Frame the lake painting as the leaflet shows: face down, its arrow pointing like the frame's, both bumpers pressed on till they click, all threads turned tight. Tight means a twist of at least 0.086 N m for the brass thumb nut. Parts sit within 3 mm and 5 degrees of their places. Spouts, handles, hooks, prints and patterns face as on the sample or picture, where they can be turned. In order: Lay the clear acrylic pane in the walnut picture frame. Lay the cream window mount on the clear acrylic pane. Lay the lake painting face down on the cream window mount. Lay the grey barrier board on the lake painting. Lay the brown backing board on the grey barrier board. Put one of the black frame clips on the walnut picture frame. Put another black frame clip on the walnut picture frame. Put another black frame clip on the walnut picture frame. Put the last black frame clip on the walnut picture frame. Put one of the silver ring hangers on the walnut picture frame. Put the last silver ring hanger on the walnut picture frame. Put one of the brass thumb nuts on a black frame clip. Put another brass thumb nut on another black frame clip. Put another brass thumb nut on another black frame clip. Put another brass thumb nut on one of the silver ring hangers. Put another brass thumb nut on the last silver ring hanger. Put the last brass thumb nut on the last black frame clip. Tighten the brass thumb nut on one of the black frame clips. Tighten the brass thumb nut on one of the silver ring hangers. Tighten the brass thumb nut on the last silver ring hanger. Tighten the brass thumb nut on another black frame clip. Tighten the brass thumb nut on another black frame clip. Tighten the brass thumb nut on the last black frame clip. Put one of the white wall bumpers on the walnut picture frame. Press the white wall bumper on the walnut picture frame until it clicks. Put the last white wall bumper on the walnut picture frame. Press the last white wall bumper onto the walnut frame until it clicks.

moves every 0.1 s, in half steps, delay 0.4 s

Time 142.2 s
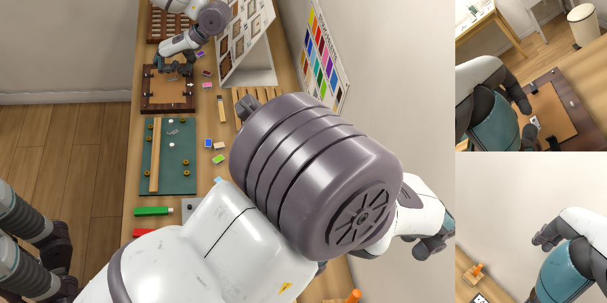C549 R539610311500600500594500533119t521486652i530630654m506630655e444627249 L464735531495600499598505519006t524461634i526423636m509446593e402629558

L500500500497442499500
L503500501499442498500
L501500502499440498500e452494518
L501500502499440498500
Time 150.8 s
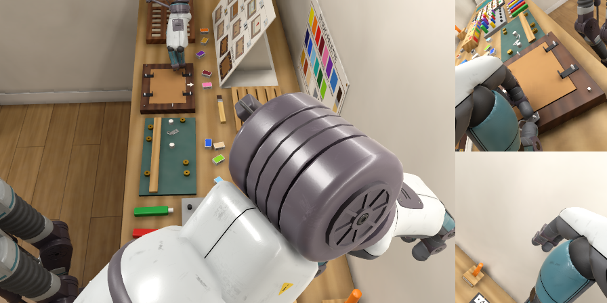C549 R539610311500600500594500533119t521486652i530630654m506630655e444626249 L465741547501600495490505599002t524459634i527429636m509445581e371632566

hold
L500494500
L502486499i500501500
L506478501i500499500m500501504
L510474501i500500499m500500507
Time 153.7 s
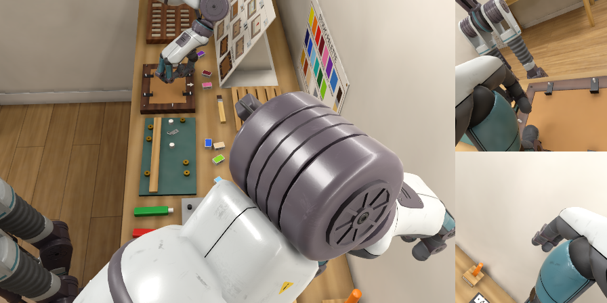C549 R539610311500600500594500533119t521486652i530630654m506630655e444626249 L467728512496600497585505552010t524463633i526420636m509446593e401630558

L494506440501554502500
L494510440501556502500
L494512440500556500500
L497512441500554500500
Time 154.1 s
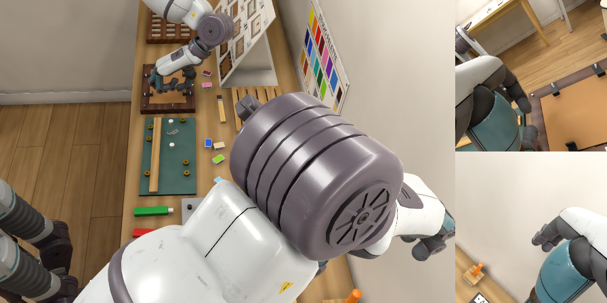C549 R539610311500600500594500533119t521486652i530630654m506630655e444626249 L465729500495600499599505513010t524463633i526420636m509446593e411630553

L499514442500554500500e562488460
L503516444500552500500e572474453
L505516447500550500500e562484452
L504518457500540500500
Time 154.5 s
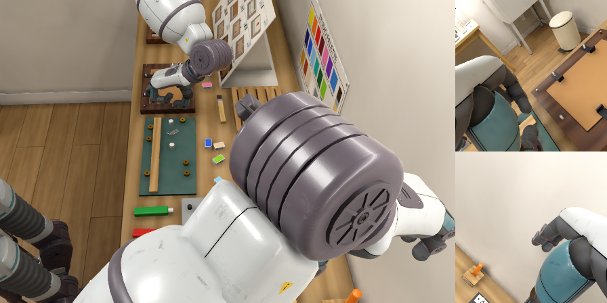C549 R539610311500600500594500533119t521486652i530630654m506630655e444626249 L464731487495600501595505471010t524463633i526420636m509446593e422632545

L503520470502528499500
L499518484500516500500
L499512494500506500500
L500506500
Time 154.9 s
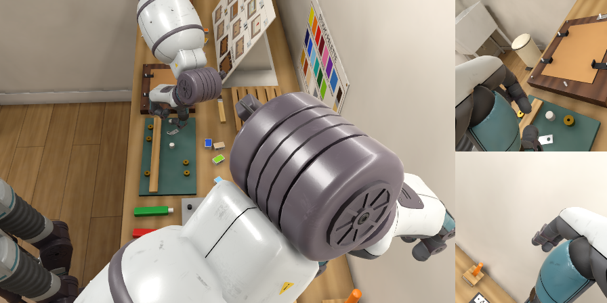C549 R539610310500600500594500533119t521486652i530630654m506630655e444626249 L464735476496600503578505438010t524463633i526420636m509446593e434629536

L500504500500500500500
hold
hold
L501500502
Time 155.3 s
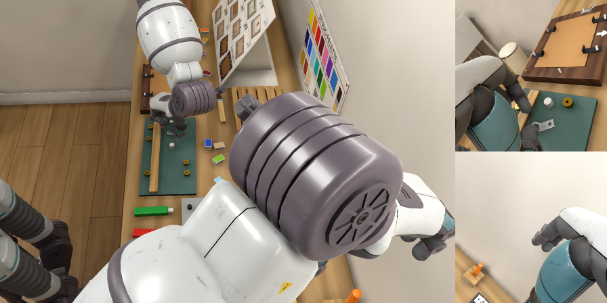C549 R539610311500600500594500533119t521486652i530630654m506630655e444626249 L464738473496600504574505433010t524463633i526420636m509446593e437631533

L503508505500498500500
L506516510500494500500
L505522509
L504522502
L500522500
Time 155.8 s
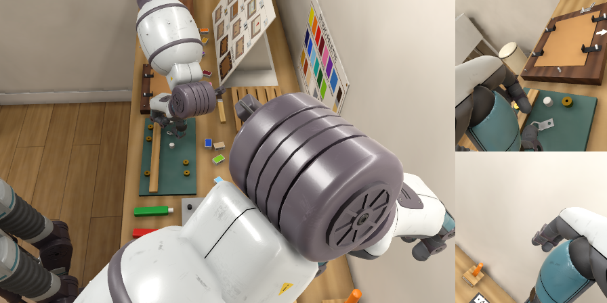C549 R539610311500600500594500533119t521486652i530630654m506630655e444626249 L465738474496600504574505433010t524463633i526420636m509446593e436631533

L500518500
L500510500
L500506500
hold
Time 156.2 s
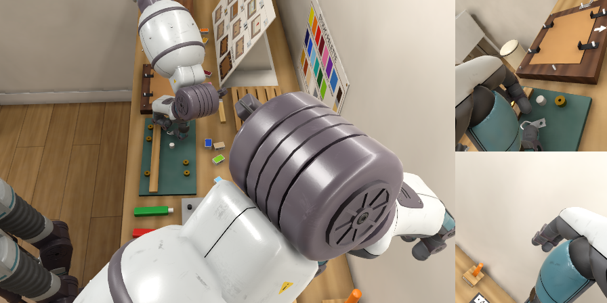C549 R539610311500600500594500533119t521486652i530630654m506630655e444626249 L466743475496600503575506434010t524463633i526420636m509446593e436634532

Li499500500
Lt500499501i499501500
L500504500t500495501i500504500
L500500500i500505500
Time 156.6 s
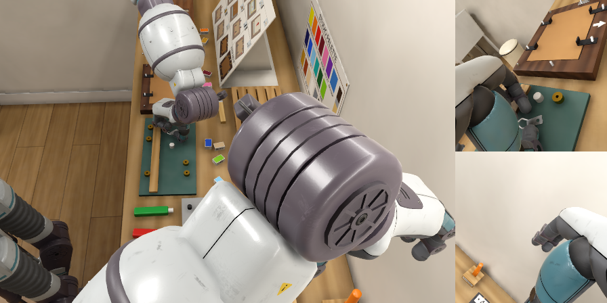C549 R539610311500600500594500533119t521486652i530630654m506630655e444626249 L465744475496600504575506434009t524463633i527420635m509446593e436634532

Li501505500
Lt500498500i501505500
Lt500498500i501505500
Lt500498500i500505500
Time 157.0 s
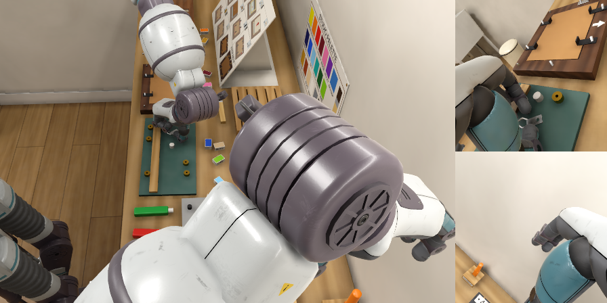C549 R539610310500600500594500533119t521486652i530630654m506630655e444626249 L466744475496600503575505434005t524460633i526423635m509446593e436634532

Lt500497500i500505500
Lt500501500i499500500
Lt500499499i500502499m500500499
Lt501497498i501503498m500500496
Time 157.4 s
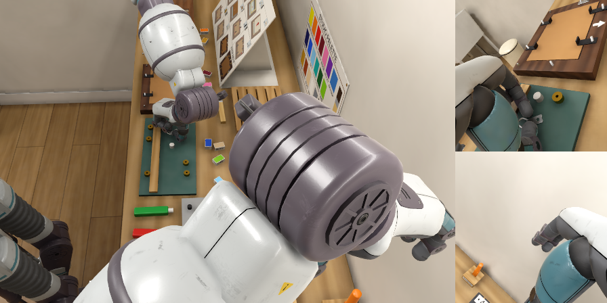C549 R539610311500600500594500533119t521486652i530630654m506630655e444626249 L465744475496600503575505434000t524457633i527429635m509446593e436634532

hold
Lt501496498i501504498m500500496
Lm500500496
Lm500500496
Lt500496499m500500496
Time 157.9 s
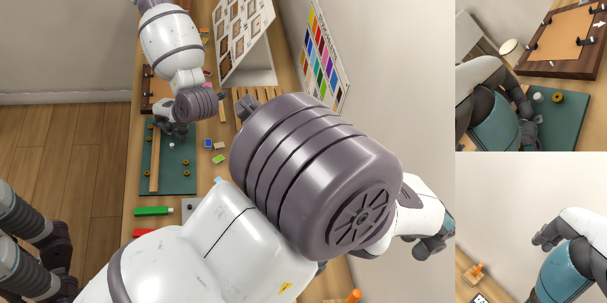C549 R539610311500600500594500533119t521486652i530630654m506630655e444626249 L465744475496600503575505434000t524457633i527430635m509446590e436634532

L500500500
L500498500m500500497
L500492500
L500484500500498500500m500499497
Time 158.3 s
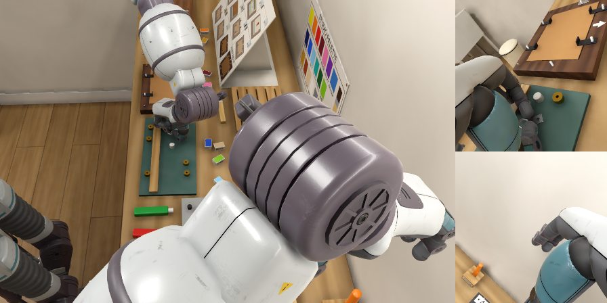C549 R539610311500600500594500533119t521486652i530630654m506630655e444626249 L465744475496600503575505434000t524457633i527430635m509446585e436634532

L501478502500494500500
L501474506500486500500
L504474510500474500500
L508480514500460500500
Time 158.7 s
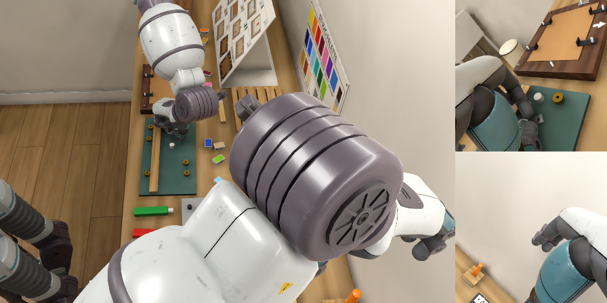C549 R539610311500600500594500533119t521486652i530630654m506630655e444626249 L466743475496600503575505435000t524457634i527430635m509446582e436633532

L510486517498450501500
L510488520498442501500
L508490521500440500500
L506490522500440500500
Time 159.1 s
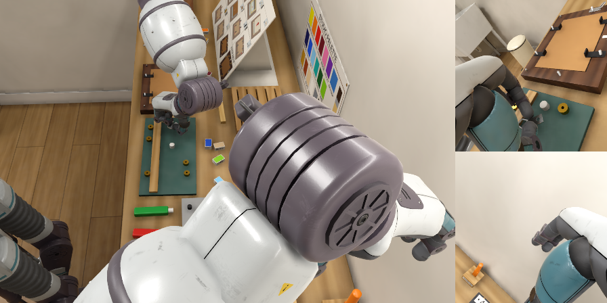C549 R539610311500600500594500533119t521486652i530630654m506630655e444626249 L466737476496600503584505447000t524457634i527430635m509445581e433632536

L506490522498440501500
L505490523497442499500e459498532
L504492521499442498500
L502492522500440500500
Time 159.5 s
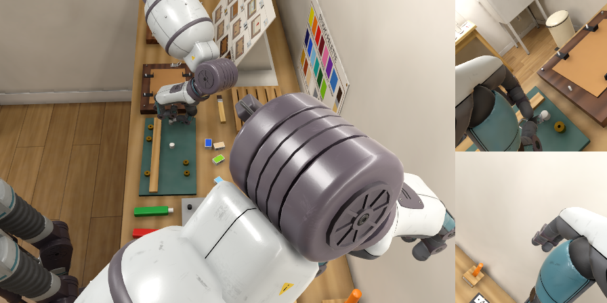C549 R539610311500600500594500533119t521486652i530630654m506630655e444627249 L468735480495600501599505487000t524457634i527430635m509445581e426634541

L500492523498440501500
L501494525497440499500
L500496523499442498500
L499498524499442498500
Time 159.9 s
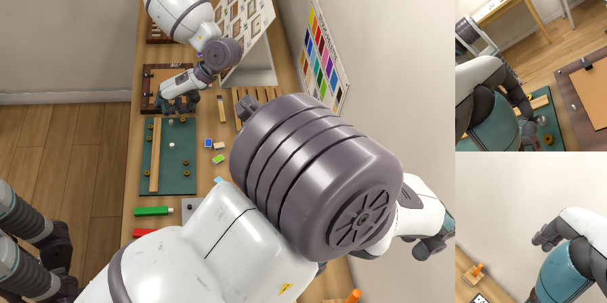C549 R539610311500600501594500533119t521486652i530630654m506630655e444627249 L469732485495600499595505532000t524457634i527430635m509445581e417634548

L499498524499440498500
L499500524497440499500e434492531
L499502524499440498500
L500504523499440498500
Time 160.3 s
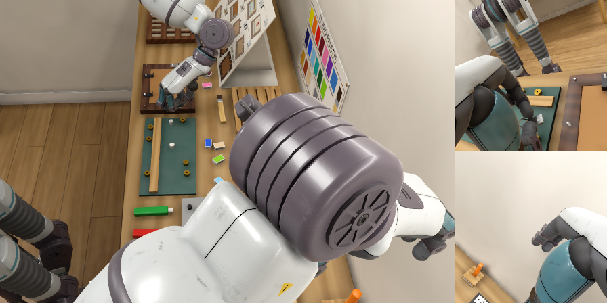C549 R539610311500600501594500533119t521486652i530630654m506630655e444627249 L470731490496600497571505570000t524457634i527430635m509445581e404634556

L499506522499442498500
L501508521499444498500
L502510518499448498500
L502514515499458498500
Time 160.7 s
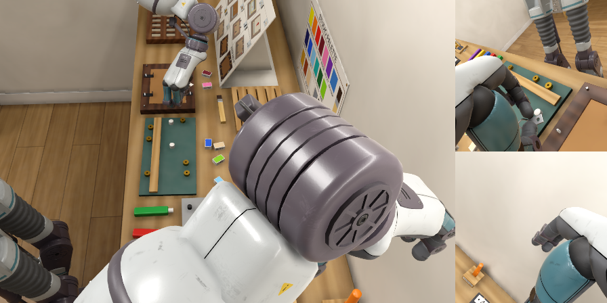C549 R539610311500600501594500533119t521486652i530630654m506630655e444627249 L470731495498600496532505595000t524457634i527430635m509445581e390632562

L499516510499470498500
L499514506501484497500
L501510502501494497500
L500506500
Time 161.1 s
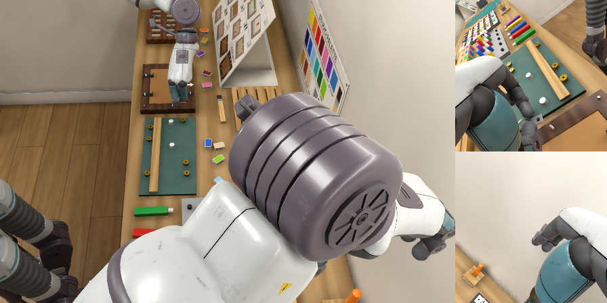C549 R539610311500600501594500533119t521486652i530630654m506630655e444627249 L470733499499600495492505600000t524457634i527430635m509445581e379632565

hold
hold
hold
L494506499500496500500
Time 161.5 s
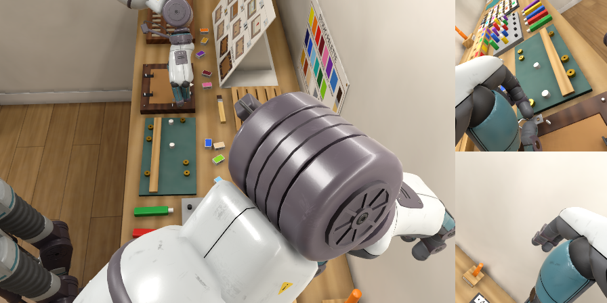C549 R539610311500600500594500533119t521486652i530630654m506630655e444626249 L471735500501600495481505598000t524457634i527430635m509445581e377632566

L490510499500494500500
L489508502500496500500
L494504501
hold
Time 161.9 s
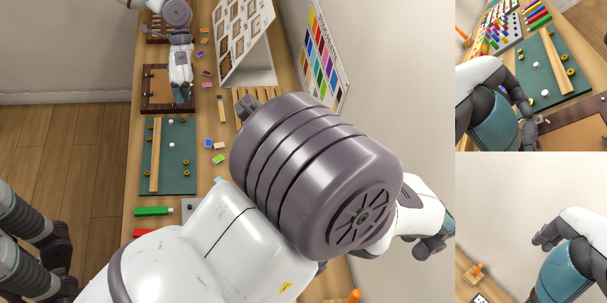C549 R539610311500600500594500533119t521486652i530630654m506630655e444626249 L470736500501600495480505598000t524457634i527430635m509445581e376632566

L499504498
L500504500
L500506500
L500508500
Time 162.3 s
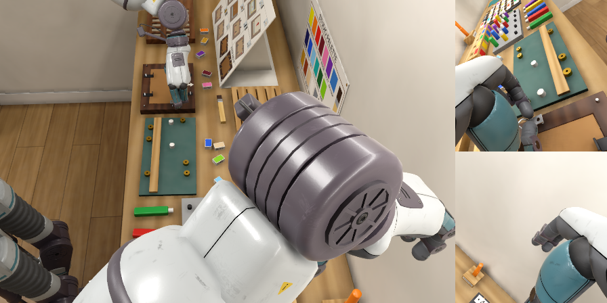C549 R539610311500600500594500533119t521486652i530630654m506630655e444626249 L469737500501600495478505597000t524457634i527430635m509445581e375632566

L500512500
L500512500
L500510500t500497498i500502499
Lt500499500i500501500
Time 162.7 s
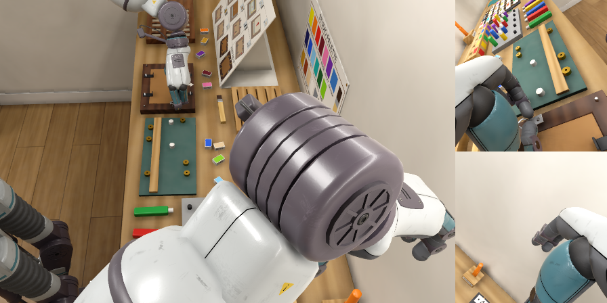C549 R539610311500600500594500533119t521486652i530630654m506630655e444626249 L469739500501600495478505597000t524457634i527430635m509445581e375633566

Lt500501500i500499500
hold
L500502500t500502500i500499500
Lt500503500i499495500m500501504
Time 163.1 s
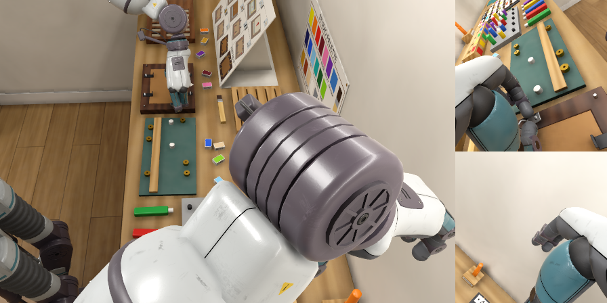C549 R539610311500600500594500533119t521486652i530630654m506630655e444626249 L469741500501600495478505597000t524457633i527429636m509445581e375634565

Lt500502500m500500507
Lm500500507
L500498500m500500505
L500492500
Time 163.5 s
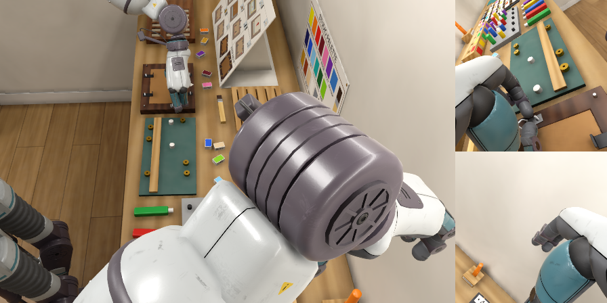C549 R539610311500600500594500533119t521486652i530630654m506630655e444626249 L469741500501600495478505597002t524459633i527428635m509445581e375634565

L501486502m500500502
L504480502t500499500m500500503
L508476502m500500503
L514478503
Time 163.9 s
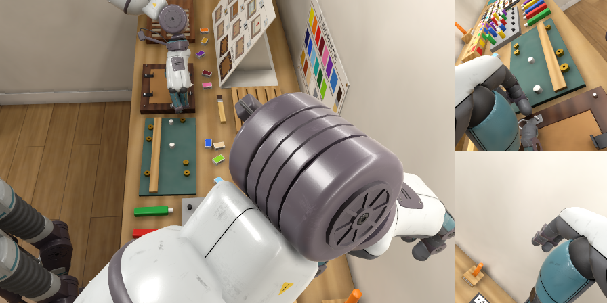C549 R539610311500600500594500533119t521486652i530630654m506630655e444626249 L469740500501600495478505597005t524460634i526424636m509446589e375634566

L514486503m500500502
L508494502
hold
hold
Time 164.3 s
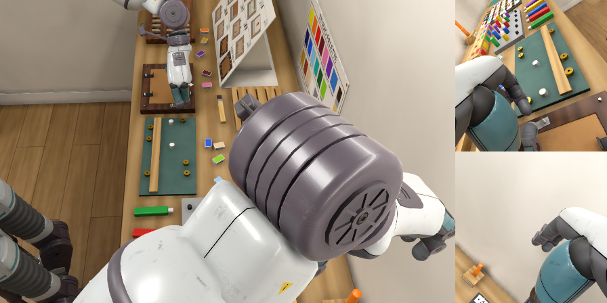C549 R539610311500600500594500533119t521486652i530630654m506630655e444626249 L470736501502600495478505597004t524459634i526424636m509446592e375632566

hold
L504498495500506500500t500503500i499497500
L507496489500514500500t500504500i499496500
L511492479500526500500e540498492
L510490470503538501500i500498500e555500487
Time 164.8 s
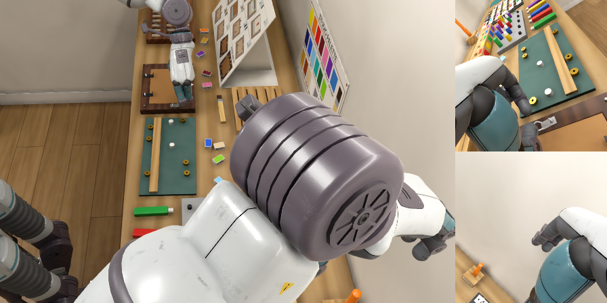C549 R539610311500600500594500533119t521486652i530630654m506630655e444626249 L471735501501600495478505597004t524459634i526424636m509446593e376632566

L509492461504548500500e564504482
L507496458503554501500
L507500463503558501500
L507504465503558501500
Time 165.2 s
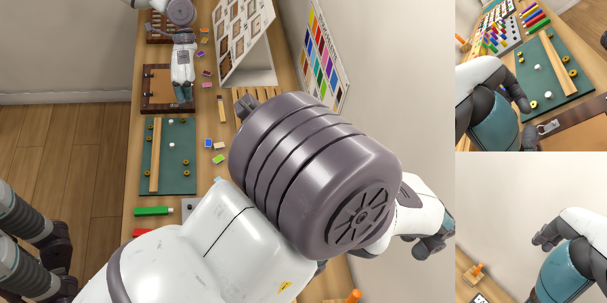C549 R539610311500600500594500533119t521486652i530630654m506630655e444626249 L473734498501600495492505600010t524463634i526420636m509446593e383632564

L509510469503556501500
L509512473503552501500
L510514478503542501500
L508514483503532501500
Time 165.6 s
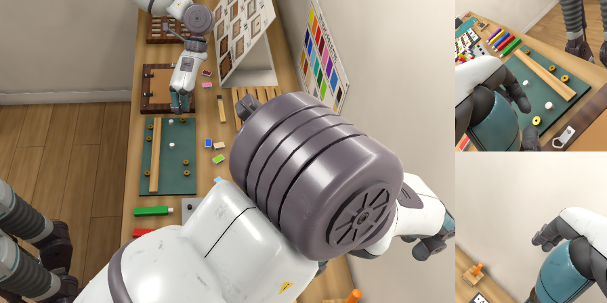C549 R539610311500600500594500533119t521486652i530630654m506630655e444626249 L474733490500600497533503594010t524463634i526420636m509446593e398634558

L505514492503518501500
L501512497501506502500
L499506498500502500500
L500502500
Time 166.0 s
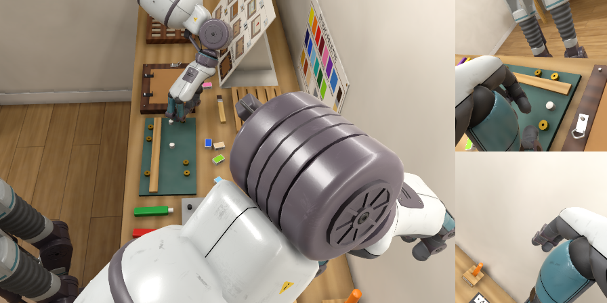C549 R539610311500600500594500533119t521486652i530630654m506630655e444626249 L476736484499600498564502577010t524463634i526420636m509446593e410637551

L500500500
hold
hold
L495506503
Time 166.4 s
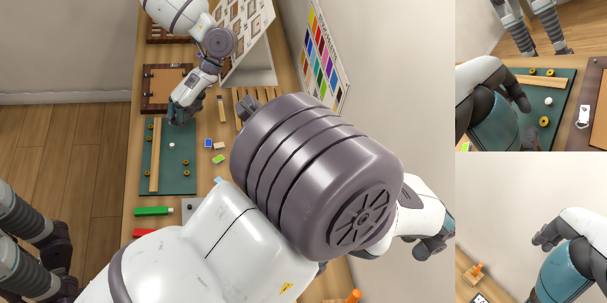C549 R539610311500600500594500533119t521486652i530630654m506630655e444626249 L476738484499600498568502573010t524463634i526420636m509446593e412637550

L491510508
L487514510
L487516510
L491520505
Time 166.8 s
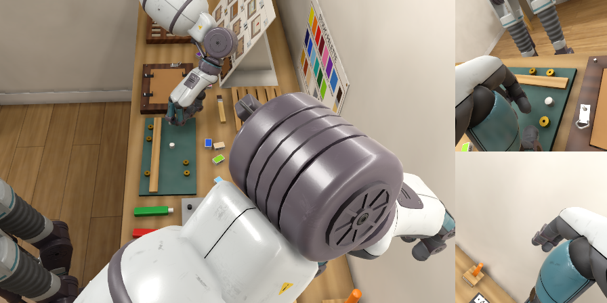C549 R539610311500600500594500533119t521486652i530630654m506630655e444626249 L476738484499600499568502573010t524463634i526420636m509446593e412638550

L497520502
L500518500
L502514499
L502508499
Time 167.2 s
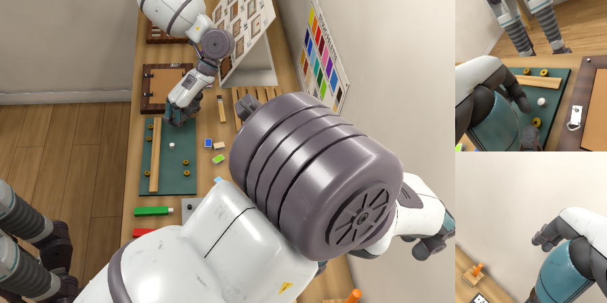C549 R539610311500600500594500533119t521486652i530630654m506630655e444627249 L474741486499600499568502573010t524463634i526420636m509446593e410639551

hold
L500504500t500501500
L500502500t501498500i500501501
Lt500494500i500504501
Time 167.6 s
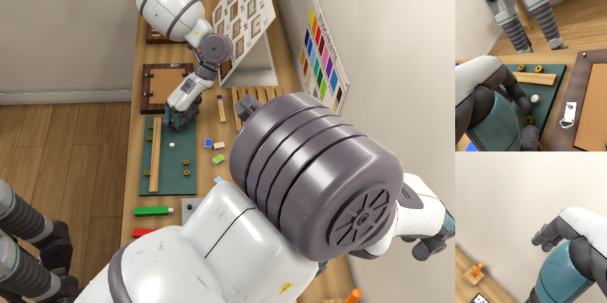C549 R539610311500600500594500533119t521486652i530630654m506630655e444626249 L474744486499600498568502573010t524463633i526420635m509446593e410640550

Lt500495500
L501500502i500505500
Lt500498500i500505500
Lt500498500i500505500
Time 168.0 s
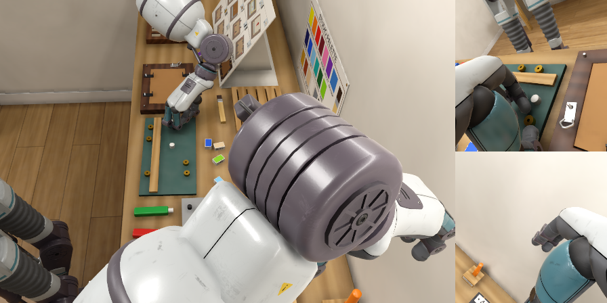C549 R539610311500600500594500533119t521486652i530630654m506630655e444627249 L474744485499600499568502573009t524463633i526421635m509446593e410640550

Lt500502500i500501500
Lt500500498i500501499m500500498
Lt501498498m500501496
Lt501496498i501503499
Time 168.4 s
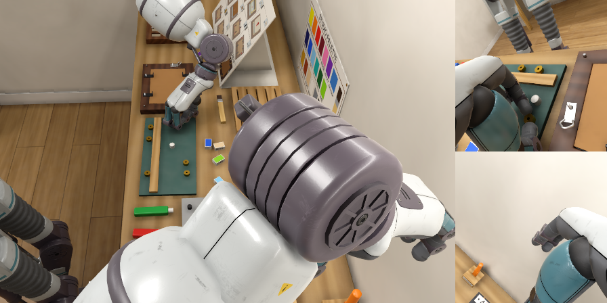C549 R539610311500600500594500533119t521486652i530630654m506630655e444626249 L474744486499600499568502573002t524458634i527426635m509446593e410640550

Lm500500496
Lm500500496
Li500503499m500500496
Lm500500496
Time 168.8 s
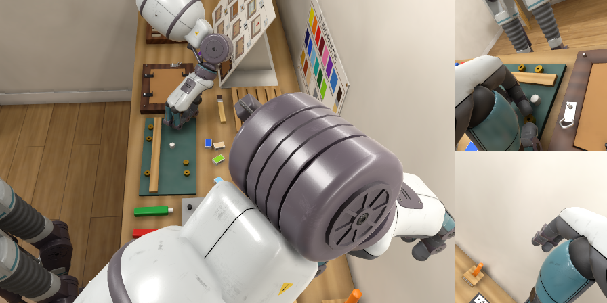C549 R539610311500600500594500533119t521486652i530630654m506630655e444626249 L474744486499600499568502573002t524459632i527427635m509446590e410640550

L500498500m500500496
L500494500
L501484502501498502500m500499497
L503476505501496502500
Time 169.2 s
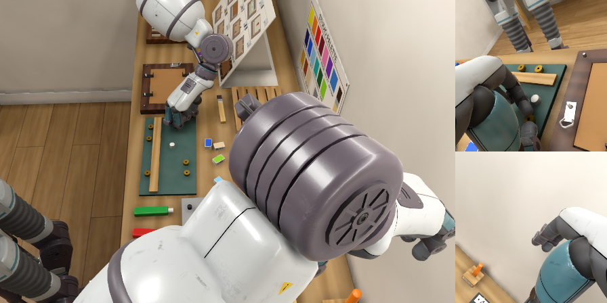C549 R539610311500600500594500533119t521486652i530630654m506630655e444626249 L474744486499600499568502573001t524458632i527427635m509446586e410640550

L509472518500490500500
L514472531500480500500
L519472547498466501500
L522472559498454501500
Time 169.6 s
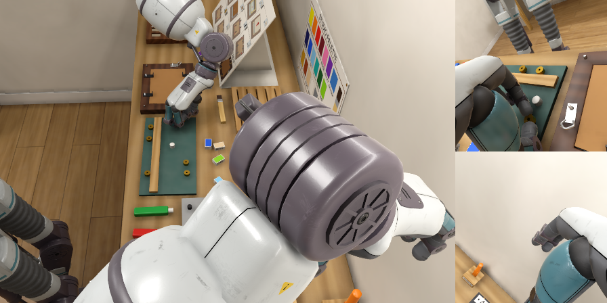C549 R539610311500600500594500533119t521486652i530630654m506630655e444626249 L474742486499600499568502574002t524458632i527427635m509446581e410639551

L514476569500448500500
L507482569499446498500
L504492563499446498500
L507502557499450498500
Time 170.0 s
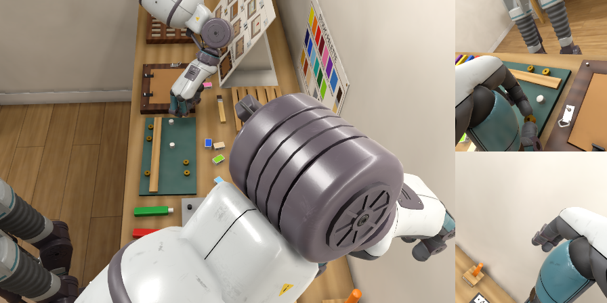C549 R539610310500600500594500533119t521486652i530630654m506630655e444627249 L478735494498600499552502586002t524458632i527427635m509445581e403635556

L513510544500458500500
L514518531500470500500
L511518514501484497500
L506512506501494497500
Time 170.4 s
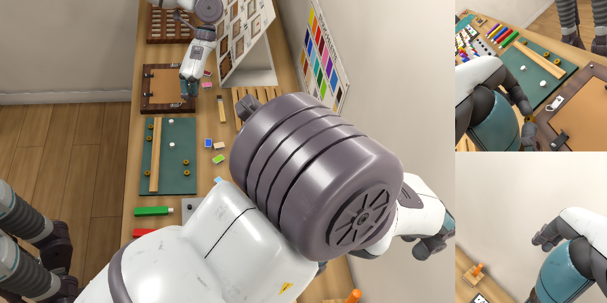C549 R539610311500600500594500533119t521486652i530630654m506630655e444627249 L480732508499600498514502599002t524458632i527427635m509445581e390633562

L503504501
hold
hold
hold
